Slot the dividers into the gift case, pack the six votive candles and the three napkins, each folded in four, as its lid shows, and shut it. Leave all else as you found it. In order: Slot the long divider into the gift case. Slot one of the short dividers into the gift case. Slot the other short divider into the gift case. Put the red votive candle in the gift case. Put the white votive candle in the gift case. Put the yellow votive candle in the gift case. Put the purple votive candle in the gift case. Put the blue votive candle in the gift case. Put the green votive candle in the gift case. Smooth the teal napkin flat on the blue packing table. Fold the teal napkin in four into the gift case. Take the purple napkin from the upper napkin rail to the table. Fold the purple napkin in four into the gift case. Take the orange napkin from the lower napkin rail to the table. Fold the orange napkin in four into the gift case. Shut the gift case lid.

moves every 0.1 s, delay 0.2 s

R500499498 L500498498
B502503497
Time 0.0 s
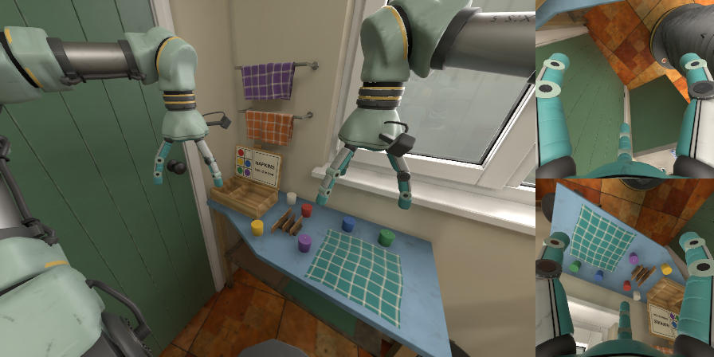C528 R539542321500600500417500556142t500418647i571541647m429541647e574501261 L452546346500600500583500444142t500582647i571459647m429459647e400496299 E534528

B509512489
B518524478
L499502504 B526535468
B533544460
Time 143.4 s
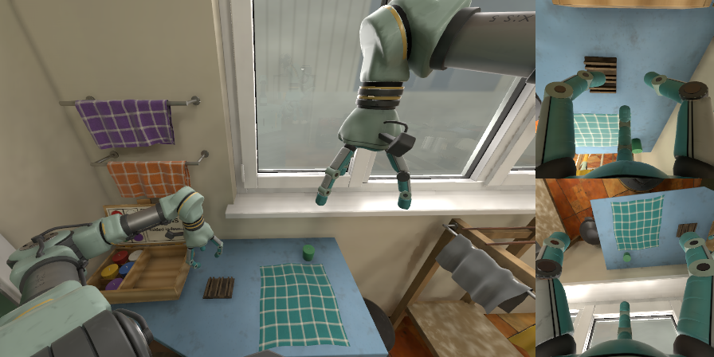C528 R539542321500600500417500556142t500418647i571541647m429541647e574501261 L443632354505600505444499583059t500537647i532481647m468481647e383578308 E534528

L543500507501500502500
L554500508502499503500e548524536
L564499509502499503500e556517541
L569498511503499504500e560507543
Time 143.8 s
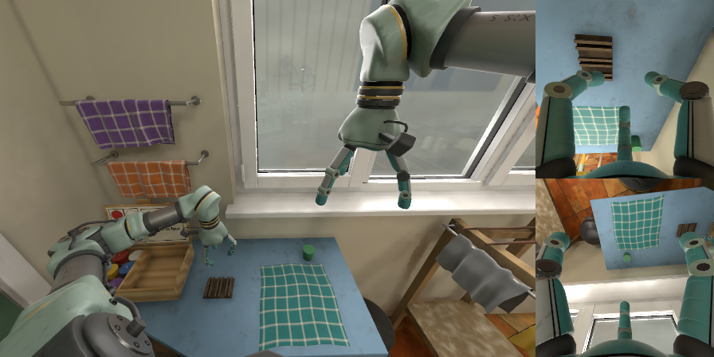C528 R539542321500600500417500556142t500418647i571541647m429541647e574500261 L457632357503600505443497582060t500538647i533481647m467481647e395584319 E534528

L570498511503499504500e562498542
L570499511503499504500t500501500i501500500m499500500e565492540
L570500511502499504500e566489536
L569500511502499504500e568484533
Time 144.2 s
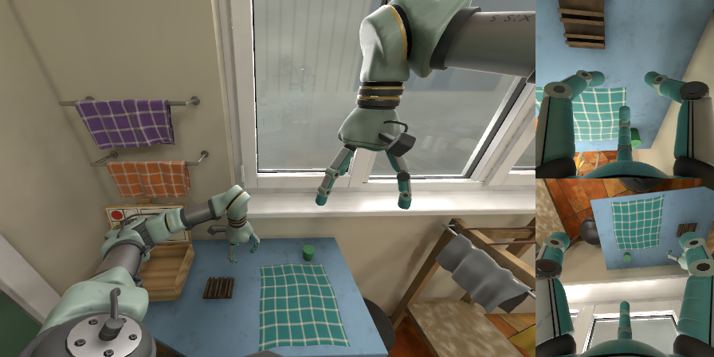C528 R539542321500600500417500556142t500418647i571541647m429541647e574500261 L478633360499600508443493582060t500538647i533481647m467481647e413585332 E534528

L569500511502500503500e569480529
L568500511503500503500e569479524
L567501511503500503500e569478519
L565502510502499503500e570479514
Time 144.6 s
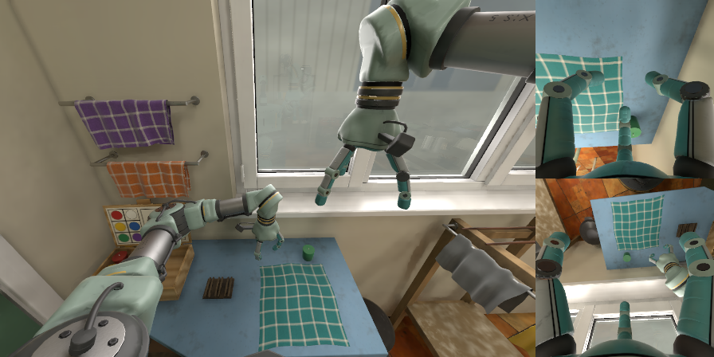C528 R539542321500600500417500556142t500418647i571541647m429541647e573500261 L499634364494599509442489581061t500539647i534481647m466481647e434580342 E534528

L561504510e567482509
L558506510
L554507509
L552508509
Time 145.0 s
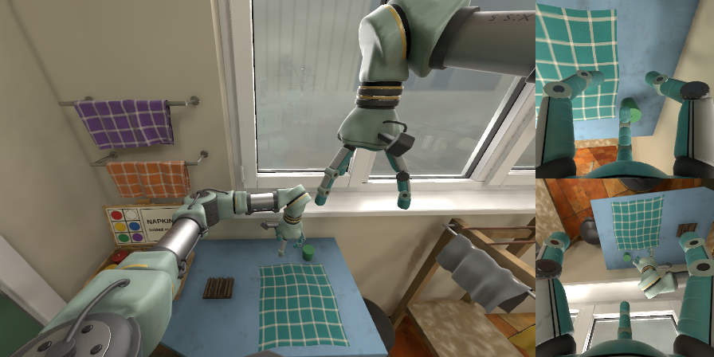C528 R539542321500600500417500556142t500418647i571541647m429541647e573500261 L518635368491599511442486580061t500539647i534481647m466481647e455574345 E534528

L548510509
L542512509
L533513509e542503490
L523513508e532503491
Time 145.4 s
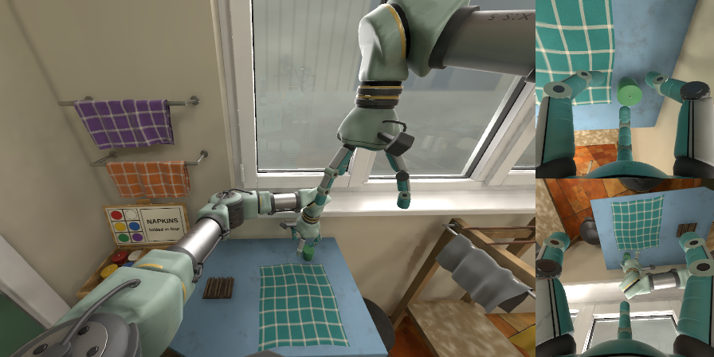C528 R539542320500600500417500556142t500418647i571541647m429541647e573500261 L534639371491599510442487580061t500539647i534481647m466481647e472575343 E534528

L514511507e523502493
L507508505
L502505503501500500500
hold
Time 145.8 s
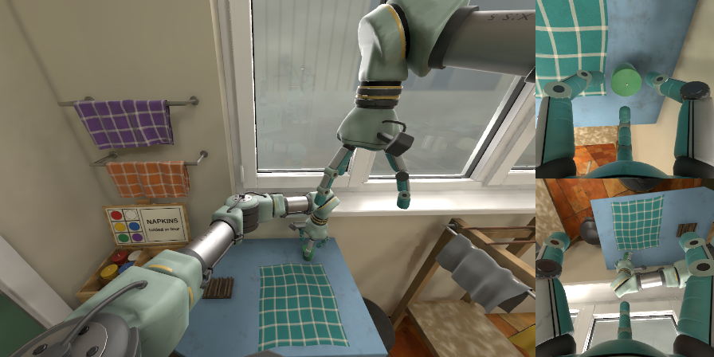C528 R539542320500600500417500556142t500418647i571541647m429541647e573500261 L540643374492599511442486580061t500539647i534481647m466481647e479576341 E534528

hold
hold
hold
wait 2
L500498497
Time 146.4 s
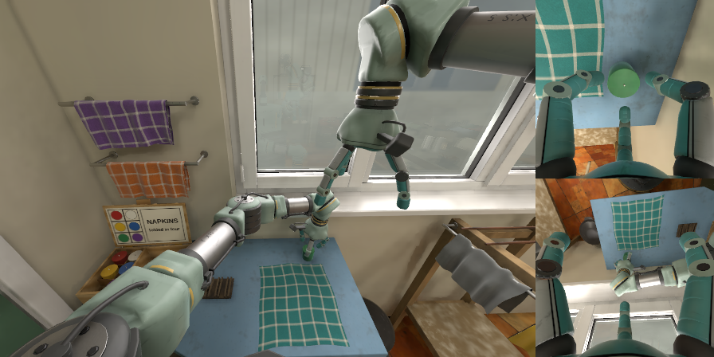C528 R539542320500600500417500556142t500418647i571541647m429541647e573500261 L540644375491599511442486580061t500539647i534481647m466481647e480576341 E534528

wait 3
L499500499
L499503499
L499507500
L499511500
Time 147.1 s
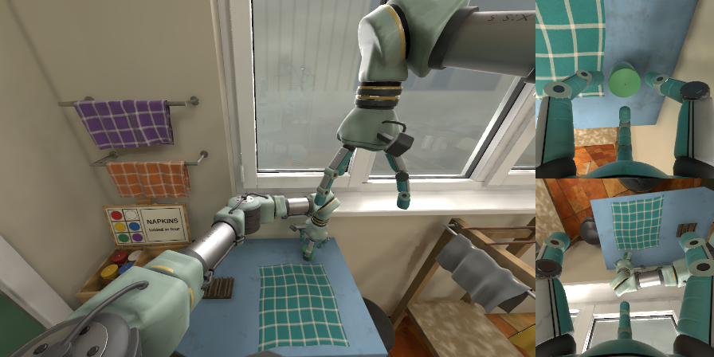C528 R539542321500600500417500556142t500418647i571541647m429541647e573500261 L540644374491599511442486580061t500539647i534481647m466481647e480576341 E534528

L499513499
L499514499
L499512499
L500509499
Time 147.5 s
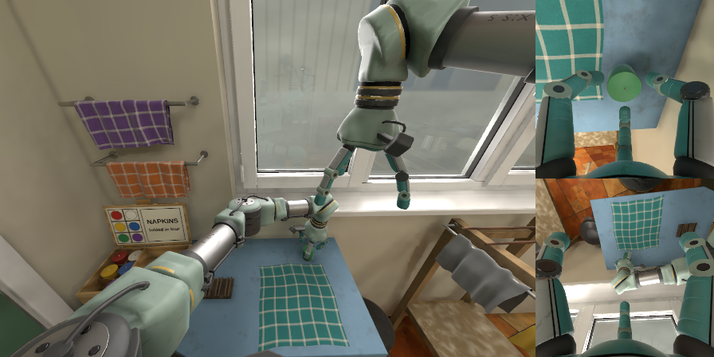C528 R539542321500600500417500556142t500418647i571541647m429541647e573500261 L539648375491599511442486580061t500539647i534481647m466481647e480579340 E534528

hold
hold
hold
hold
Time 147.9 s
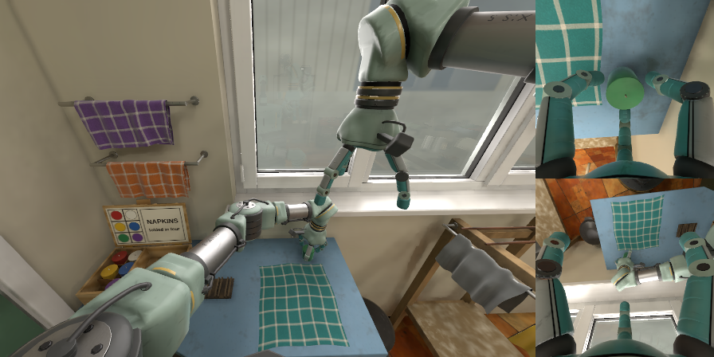C528 R539542320500600500417500556142t500418647i571541647m429541647e573500261 L539651375491599511442486580061t500539647i534481647m466481647e481580340 E534528

Lt500499500i499500500m501500500
Lt500496499i495503499m505503499
Lt500496500i497501500m503501500
Lt500497500i497501500m503501500
Lt500494499i493504498m507504498
Lt500498499i497502499m503502499
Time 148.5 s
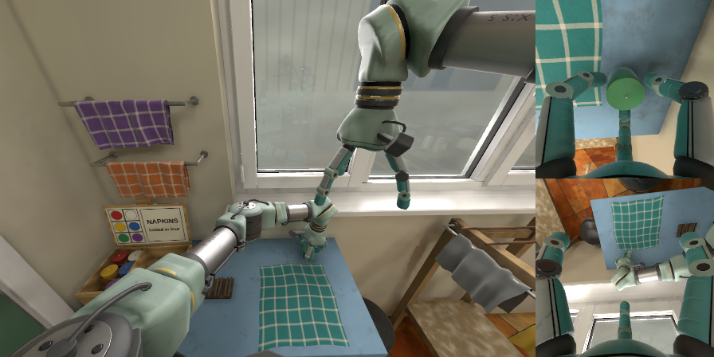C528 R539542321500600500417500556142t500418647i571541647m429541647e573500261 L539651375491599511442486580055t500536646i531483646m469483646e481580340 E534528

Lt500494498i493504498m507504498
Lt500491498i489506497m510506497
Lt500490497i488507496m512507496
hold
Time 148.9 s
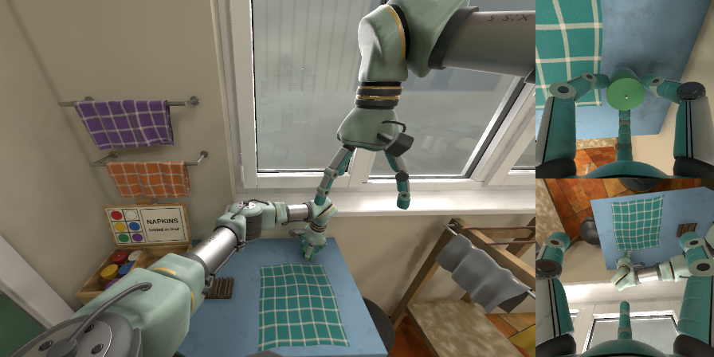C528 R539542320500600500417500556142t500418647i571541647m429541647e573500261 L539651375491599511442486580046t500531645i527484645m474485645e481580340 E534528

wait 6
L499497498
L499494497
L498490496
L497485495
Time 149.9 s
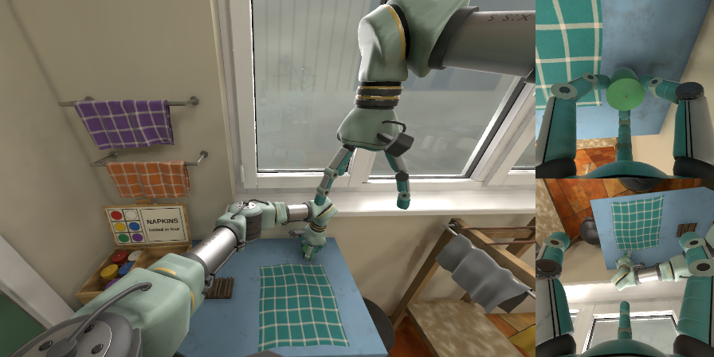C528 R539542320500600500417500556142t500418647i571541647m429541647e573500261 L539651375491599511442486580044t500531645i526485645m474485645e481580340 E534528

L492480492
L487476489
L479472485
L472470481
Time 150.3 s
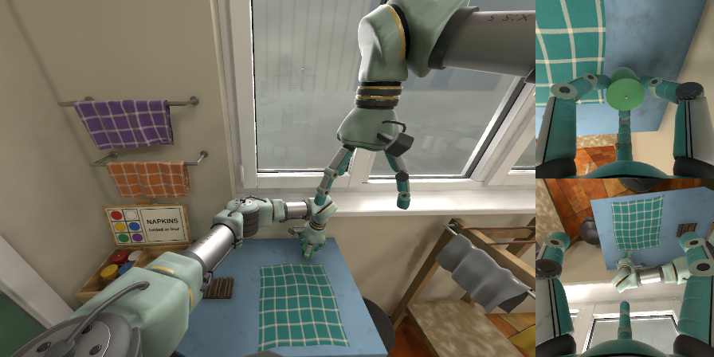C528 R539542320500600500417500556142t500418647i571541647m429541647e573500261 L537646373492599511442486580044t500531645i526485645m474485645e477577342 E534528

L466469478
L461469477500499500500
L456472478500496500500
L450477479500492500500
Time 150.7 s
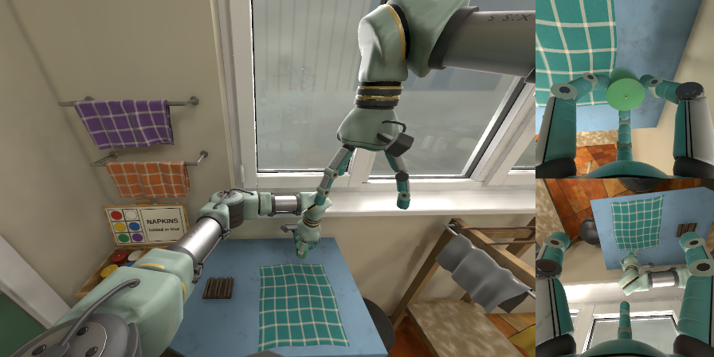C528 R539542320500600500417500556142t500418647i571541647m429541647e573500261 L528637367492599512442486580044t500531645i526485645m474485645e464573345 E534528

L444483481500488500500
L439489484499484500500
L434493485499481500500
L432496487499479500500
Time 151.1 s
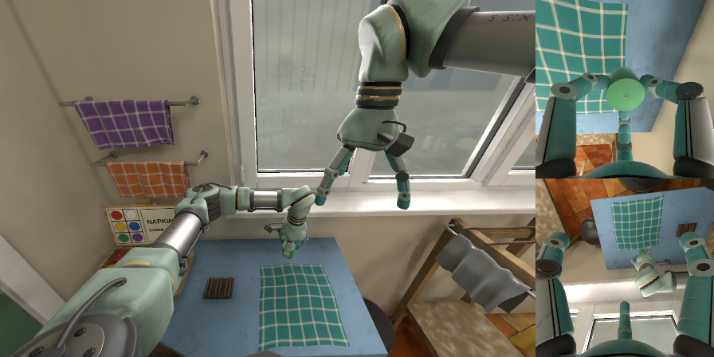C528 R539542320500600500417500556142t500418647i571541647m429541647e573500261 L514632362491599512436486575044t500531645i526485645m474485645e452570346 E534528

L430497487500478500500
L430498487500478500500
L430498487500477500500
L430498487499477500500
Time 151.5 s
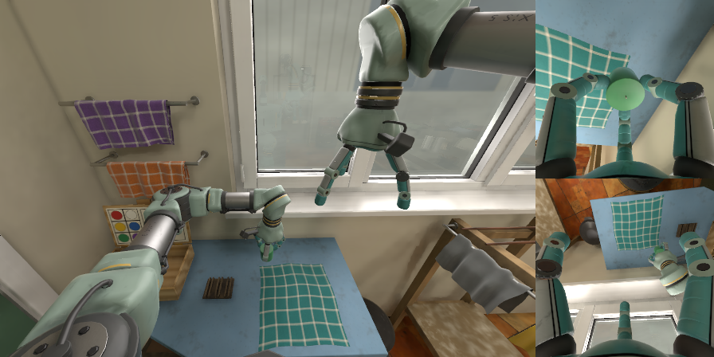C528 R539542321500600500417500556142t500418647i571541647m429541647e573500261 L493631359490599509421486559044t500531645i526485645m474485645e433570343 E534528

L429498488499477501500
L429498488499478501500
L429498487500478501500
L430497487500478500500t500492498i489508496
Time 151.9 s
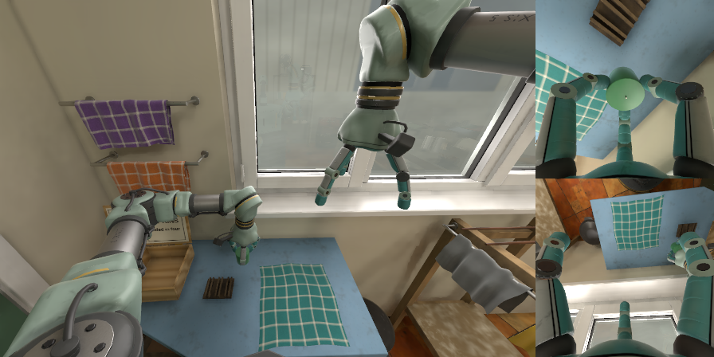C528 R539542321500600500417500556142t500418647i571541647m429541647e574500261 L469631355488599505407487535044t500531645i526485645m474485645e408568334 E534528

L430498487500477500500
L430497488500477500500
L429498488500477500500
L429497488500478500500
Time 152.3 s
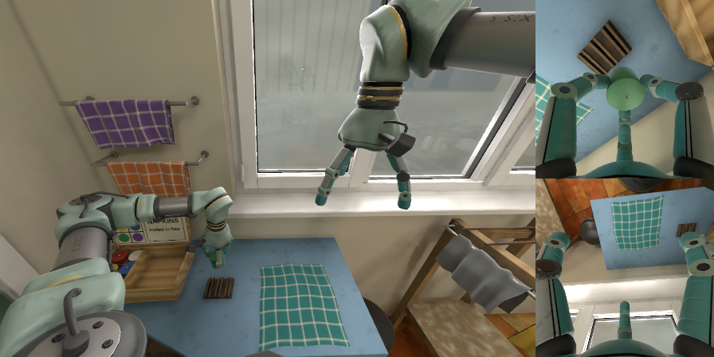C528 R539542321500600500417500556142t500418647i571541647m429541647e574501261 L447631351487599502402487512044t500531646i526485645m475485645e391563321 E534528

L429497488500478500500
L430497488500478500500
L430498487500477500500
L430498487500477500500e477479458
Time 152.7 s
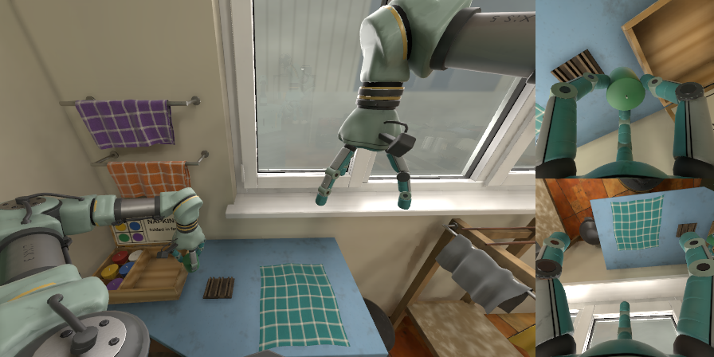C528 R539542321500600500417500556142t500418647i571541647m429541647e574501261 L428631349487599499401487491044t500531646i526486645m475485645e381557311 E534528

L429498487500477500500
L429497488500478500500
L429497488500478500500
L429497488500478500500
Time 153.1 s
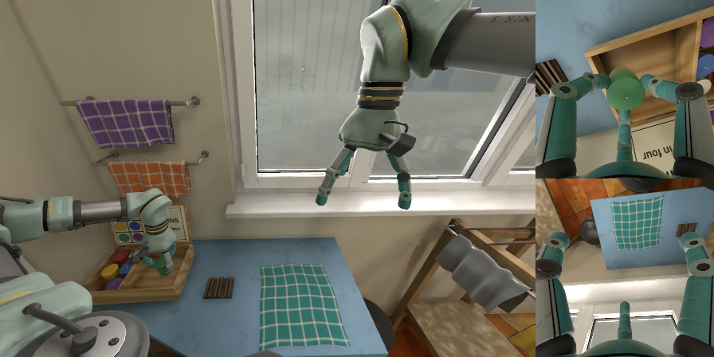C528 R539542321500600500417500556142t500418647i571541647m429541647e574501261 L403631345488599495407487465044t500531646i526486645m475485645e372547294 E534528

L429498487500477501500
L429498487500477501500e492496475
L431498488501478501500
L435499488501480500500
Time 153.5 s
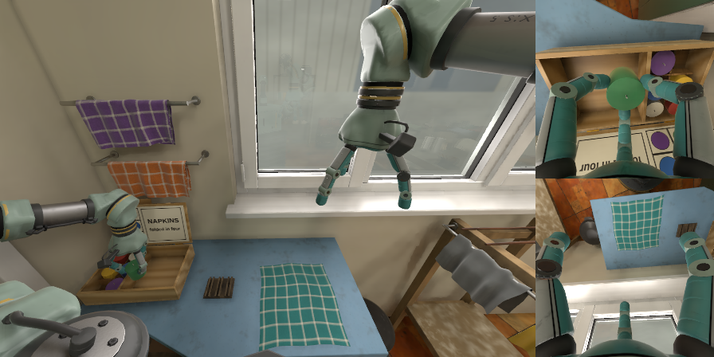C528 R540542321500600500417500556142t500418647i571541647m429541647e574501261 L381631341489599492418487444044t500531646i526486645m475485645e369543284 E534528

L441501489501484500500
L449503490500488500500
L459505493
L469505494500496501500
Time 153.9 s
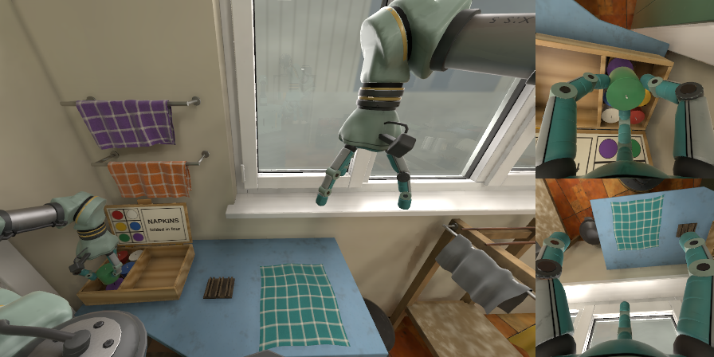C528 R540543321500600500417500556142t500418647i571541647m429541647e575501261 L362632339492599491431488429044t500531646i526486645m475485645e367544279 E534528

L479504496
L487503497
L493501498
hold
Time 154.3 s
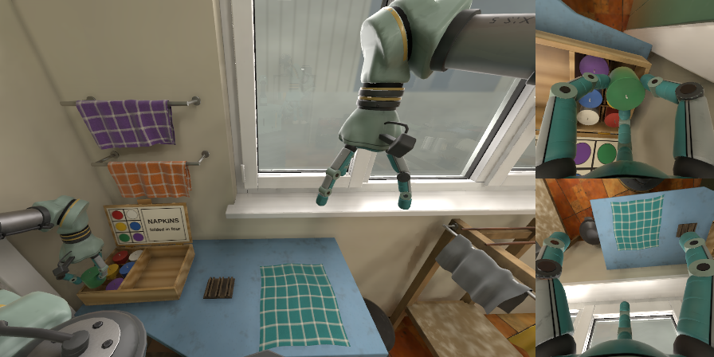C528 R540543321500600500417500556142t500418647i571541647m429541647e575501261 L354634337491599490433487426044t500531646i526486645m475485645e367545279 E534528

hold
hold
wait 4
Lt500491497i489506496m509507497
hold
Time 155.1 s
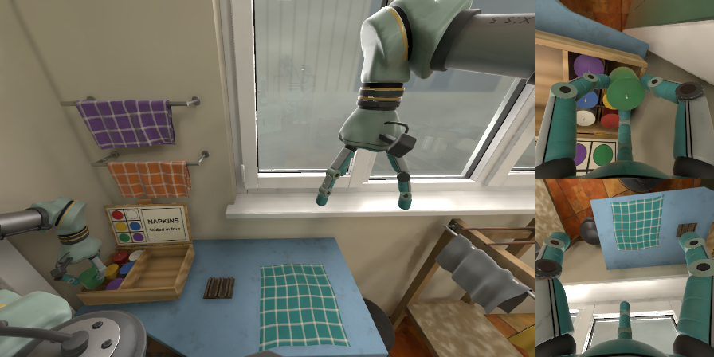C528 R540543321500600500417500556142t500418647i571541647m429541647e575501261 L353634337491599491433487426044t500531646i526486645m475485645e367545279 E534528

L500498499
hold
hold
Li490507496m511506496
L501499499
